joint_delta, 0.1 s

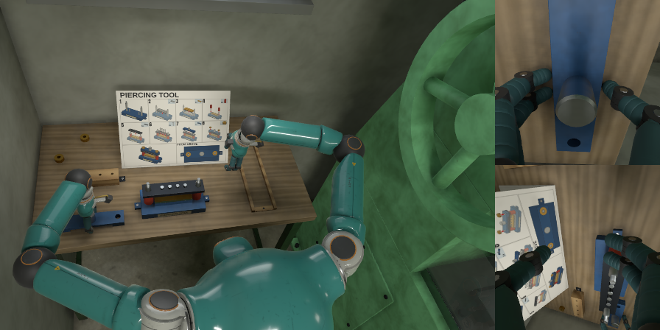R joints 98 58 -77 102 86 -77 -105, 527 -135 203, 33 7 -94, -94 16 -32, 60, tips 0 -39 145, 12 38 147, -12 38 146. L joints 68 65 -66 81 86 -79 21, 513 352 19, 1 -1 -100, -99 16 -1, 57, tips 0 37 146, 12 -37 147, -12 -37 146. Torso joints 486. Base. Camera -217 304 1216, 52 -37 -77, -38 -91 18

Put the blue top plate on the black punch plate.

R500500500500500500500501t500500500i500501500m500501500 L499499500501498502501491t500495500i500505500m500505500 B500500500
